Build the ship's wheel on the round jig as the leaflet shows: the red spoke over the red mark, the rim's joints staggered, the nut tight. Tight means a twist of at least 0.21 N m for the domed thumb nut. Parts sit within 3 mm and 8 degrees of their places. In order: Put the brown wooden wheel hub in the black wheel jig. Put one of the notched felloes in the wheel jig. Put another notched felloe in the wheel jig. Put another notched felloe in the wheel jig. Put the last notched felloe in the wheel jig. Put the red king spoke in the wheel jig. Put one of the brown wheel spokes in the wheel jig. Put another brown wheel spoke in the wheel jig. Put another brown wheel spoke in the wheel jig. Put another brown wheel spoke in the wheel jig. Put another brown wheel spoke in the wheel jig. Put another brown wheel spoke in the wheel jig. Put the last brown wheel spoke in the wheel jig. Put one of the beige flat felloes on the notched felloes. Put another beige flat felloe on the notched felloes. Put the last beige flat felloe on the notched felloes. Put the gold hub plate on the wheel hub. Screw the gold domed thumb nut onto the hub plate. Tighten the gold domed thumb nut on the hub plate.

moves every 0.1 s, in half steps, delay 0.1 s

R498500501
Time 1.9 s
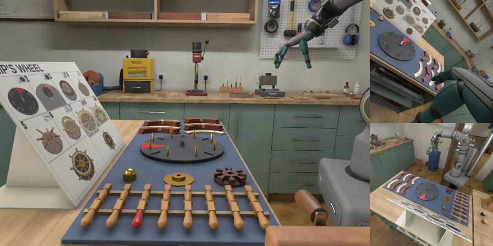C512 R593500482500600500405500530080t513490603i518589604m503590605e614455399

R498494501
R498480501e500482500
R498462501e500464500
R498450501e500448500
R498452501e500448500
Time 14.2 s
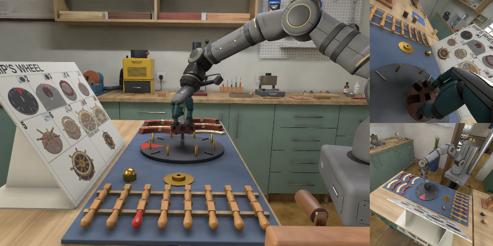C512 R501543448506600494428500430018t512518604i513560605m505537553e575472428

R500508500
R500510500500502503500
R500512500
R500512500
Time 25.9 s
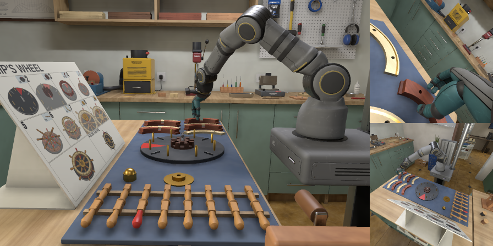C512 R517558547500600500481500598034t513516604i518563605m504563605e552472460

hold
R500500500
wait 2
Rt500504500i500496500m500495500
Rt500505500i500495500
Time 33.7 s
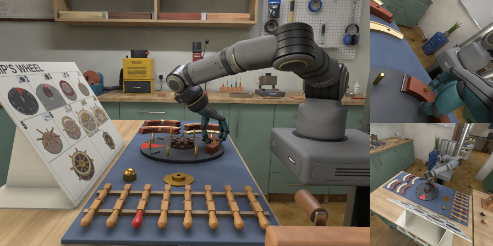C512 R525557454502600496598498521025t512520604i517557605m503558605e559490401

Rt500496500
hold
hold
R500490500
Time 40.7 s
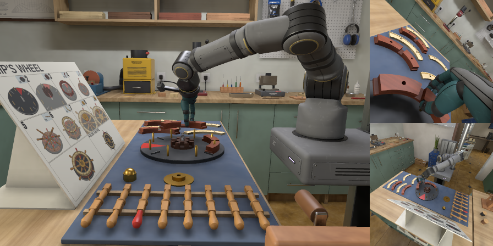C512 R505547472500600502522498597019t512523604i518554605m503555605e564481401

hold
R500502503t502511497
R501504502500500503500
R501508502
R501512502
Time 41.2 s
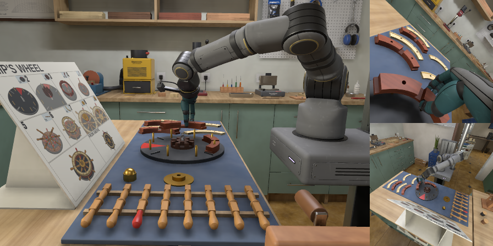C512 R505548472499600502522499597019t513523604i518554605m503554605e564481401

R501514502
R500514503
R500514503
R498514501
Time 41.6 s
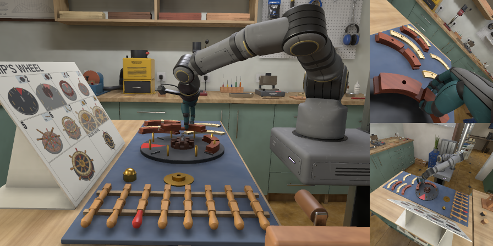C512 R505550472499600502522499597019t513523604i518554605m503555605e564481401

R500514500
R500514500
R501514502
R500514503
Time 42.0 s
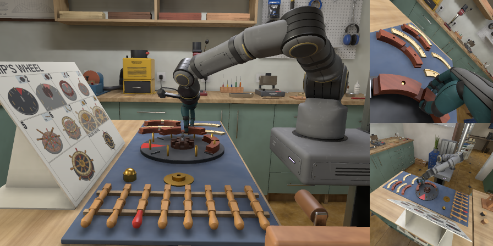C512 R505552472499600502522499597019t513523604i518554605m503555605e563482401

R500514503
R498514501
R500514500
R500512500
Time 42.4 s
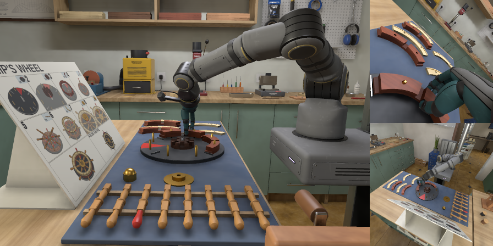C512 R505555472499600502522499597019t513523604i518554605m503555605e563484401

R501510502
hold
hold
hold
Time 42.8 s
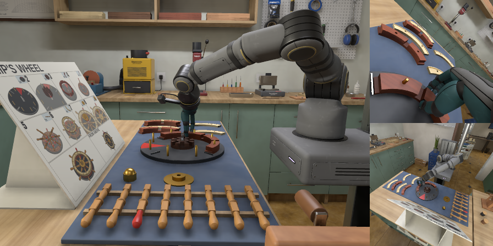C512 R505556472499600502522499597020t513522604i518554605m503555605e562484401

R498502501t501506499i500496499m500498499
Rt499500500i500499500m500499500
Rt500499500i500501500m500501500
Rt500498500i500502500m500502500
Rt500498500i500502500m500503500
Rt500497500i500503500m500503500
Rt500495500i500507500m500506500
Rt500496500
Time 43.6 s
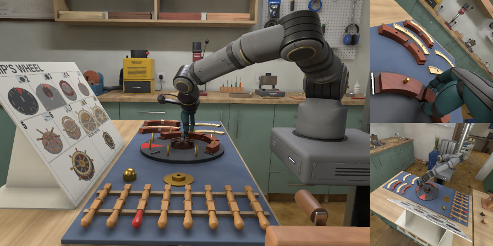C512 R505557472499600502522499597026t513519604i518558606m503558605e562484401

Rm500504500
hold
R501490502
R501474502
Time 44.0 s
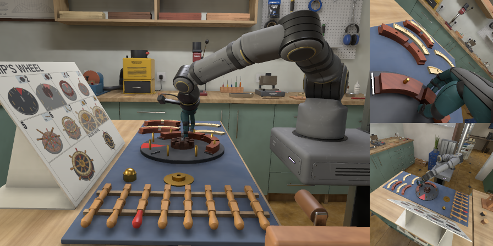C512 R505557472499600502522499597035t513516604i518563606m503563605e562484401

R494452509
R483434525
R462436550
R441450581499498498500
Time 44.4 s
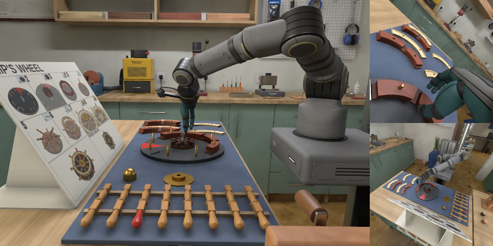C512 R504549474498600502522499597035t513516604i518563606m503563605e562481404

R424472606499496498500
R413494618499496498500e414532603
R419516612497496500500e422544603
R433538594
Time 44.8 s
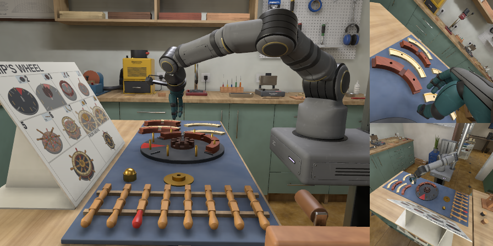C512 R493544488500600501521499598035t513516604i518563606m503563605e552482415

R453548564
R474550536
R489540516501498502500
hold
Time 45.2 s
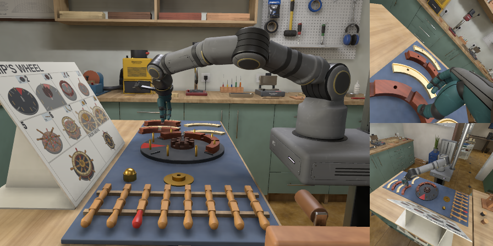C512 R484550501500600500520500598035t513516604i518563606m503563605e543490428

R498510501
hold
hold
hold
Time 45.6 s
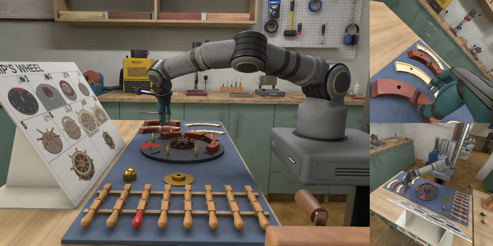C512 R483554502500600500519500598035t513516604i518563606m503563605e542492428

R501510502
R501522502
R503532500
R502532499
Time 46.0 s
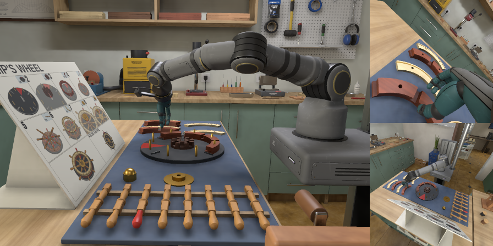C512 R483556502500600500519500598035t513516604i518563606m503563605e542493428

R500522500
hold
hold
R501500502
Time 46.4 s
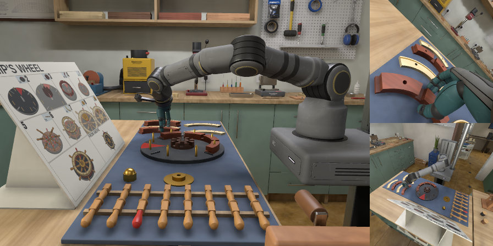C512 R484559502500600500519500598035t513516604i518563606m503563605e541494428

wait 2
Rt500505500i500494500m500495500
hold
Rt500505500i500494500m500495500
Rt500504500i500494500m500495500
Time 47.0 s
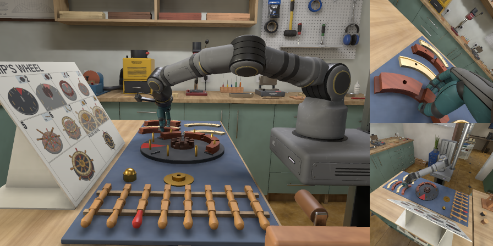C512 R484559502500600500519500598025t513520604i518558606m503558605e541494428

Rt500504500i500494500m500495500
Rt500504500i500494500m500495500
Rt500499500i500499499m500495500
Rt500504499i500495498m500499499
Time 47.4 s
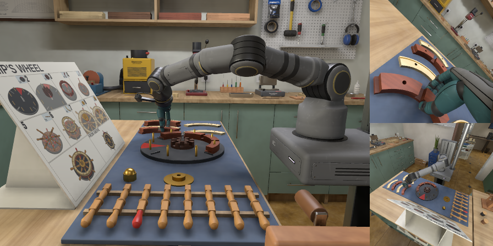C512 R484559502500600500519500598021t513521605i518554606m503554606e541494428

Rt501510498i499493498m500499499
Rt501515496i499491497m500498498
Ri499492498
Ri500491498m500496499
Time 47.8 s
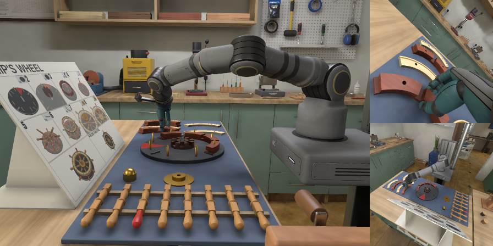C512 R484559502500600500519500598019t512522604i518553605m503554605e541494428

Ri500490497
hold
hold
R500482500
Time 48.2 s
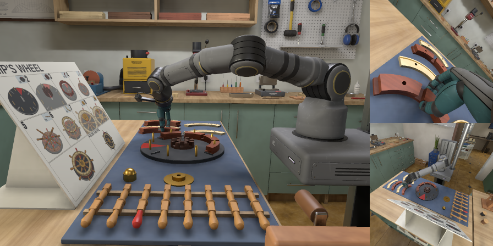C512 R484559502500600500519500598019t512522604i518553606m503554605e541494428

R499464498500498500500
R498440491500486500500
R497428480500470500500
R494432458500452500500
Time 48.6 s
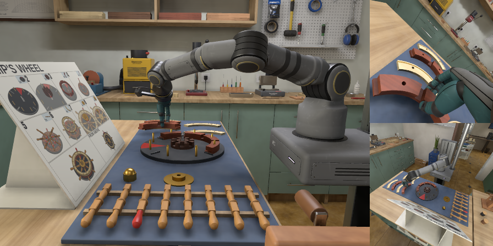C512 R483551500500600500513500599019t512522604i518553606m503554605e544489426

R492444439500440500500
R490464426500434500500
R490476426500432500500
R490488426500430500500
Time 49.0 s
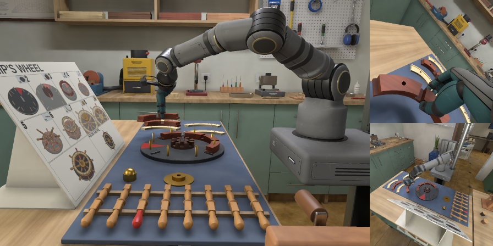C512 R482544489499600500476500597019t512522604i518553606m503554605e552477420

R489492428501430502500
R491496430501430502500
R491498430501430502500
R491500430500430500500
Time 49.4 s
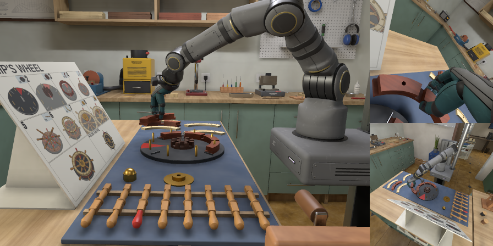C512 R480543477499600501439499579019t512522604i518553606m503554605e561466420

R489500428498430501500
R487500425498430501500
R486500421498430501500
R488502419500438503500
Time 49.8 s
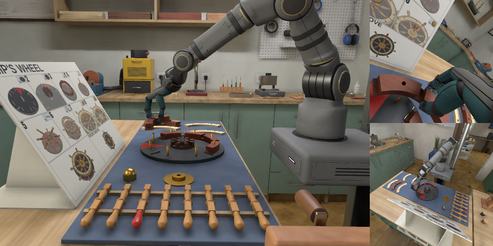C512 R478544464498600500412499548019t512522604i518553606m503554605e567458429

R488506427500448503500
R493514443498462501500
R494522462500476500500
R496518481
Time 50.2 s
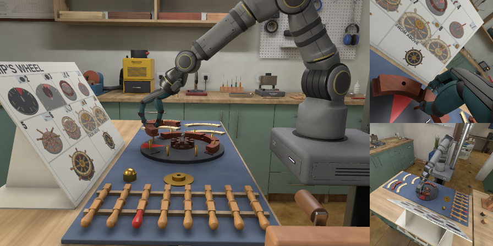C512 R477545454497600500403498525019t512522604i518553606m503554605e568456435

R497510492500494500500t503513497i499491497m501496498
R499502498497498500500
R501500502
hold
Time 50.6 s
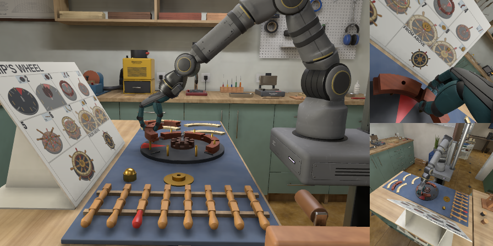C512 R476547452498600499402498521019t513522604i518553606m504553605e567456437

R501500502500500500500
R500502503497498500500
R500506503494496499500
R499510506492494499500
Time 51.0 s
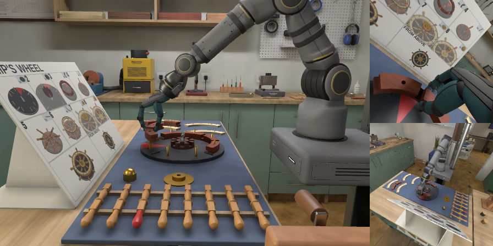C512 R476547452498600498402498521019t514522604i518553606m504553605e567456438

R498512504
R500512503
R500514500
R501514502
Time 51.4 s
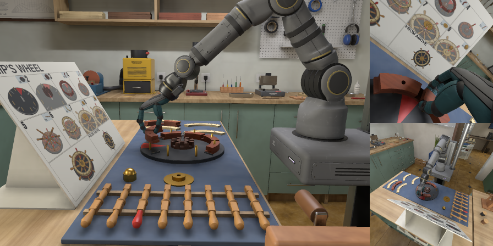C512 R476550452498600496402499519019t514522604i518553606m504553605e565456442

R500514500t500513496m500497499
R498514501
R498514501
R500514503
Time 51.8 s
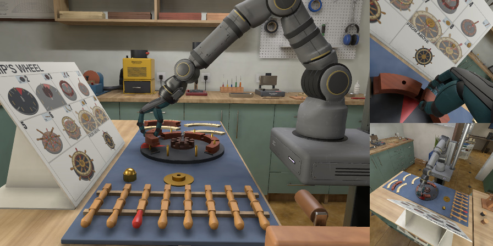C512 R476552452498600496402499519019t513522604i518553606m504553605e564457442

R501514502
R501514502
R500514500
R498514501
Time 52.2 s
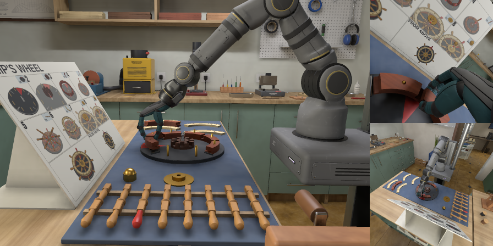C512 R476555452498600495402499519019t513522604i518553606m504553605e563458443

R498514501
R498510501
hold
hold
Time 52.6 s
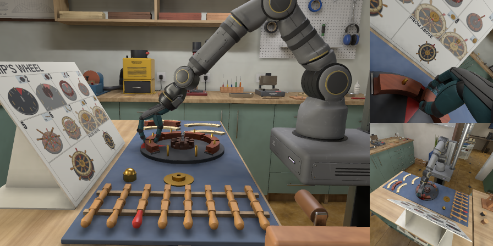C512 R476557452498600495402499519019t513522604i518553605m504553605e562459443

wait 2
Rt501510498i500494498m500498499
Rt500503500i500498500m500499500
Rt500499500i500501500m500501500
Rt500499500i500501500m500501500
R501502502t500498500i500502500m500502500
Rt500498500i500502500m500503500
Rt500495500i500507500m500507500
Ri500508500m500507500
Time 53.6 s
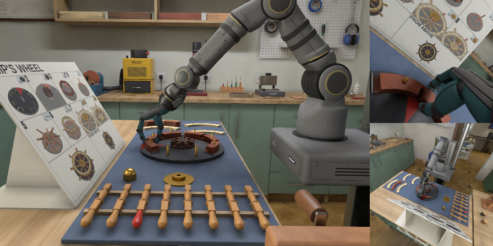C512 R476557452498600495402499519027t513518604i518557606m504558605e562459444

Rt500498500
hold
R500496500
R500480500
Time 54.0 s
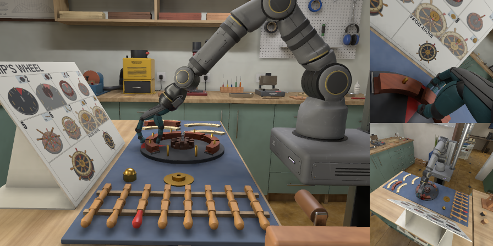C512 R476557452498600495402499519035t513516604i518563606m504563605e562459444

R501460504500502500500
R502440523500512500500
R504434549500526500500
R508442588502544499500
